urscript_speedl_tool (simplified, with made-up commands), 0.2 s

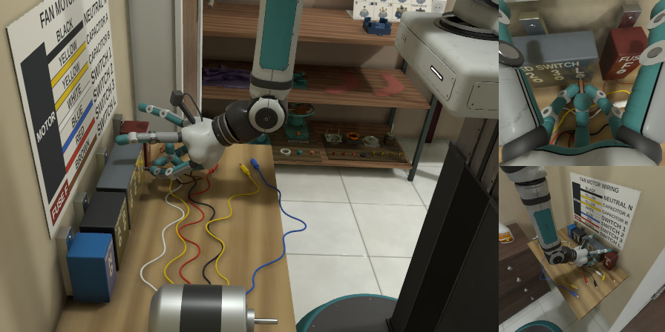R -149 504 788, -82 56 7, 51 67 55, 86, tips 0 -119 127, 112 -36 129, 7 10 146, 13 -17 93, -12 -4 146. Base. Camera 556, 4 53 85, 100 -7 0

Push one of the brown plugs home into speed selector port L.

speedl(in_tool([0.002, -0.005, 0.001, 0.00, 0.00, 0.00]), a=5)
rq_move(121)
set_thumb([0.000, 0.000, 0.000])
set_index([0.000, 0.000, 0.000])
set_middle([0.000, 0.000, 0.000])
set_ring([0.000, 0.000, 0.000])
set_little([0.000, 0.000, 0.000])
set_base([0.000, 0.000, 0.00])
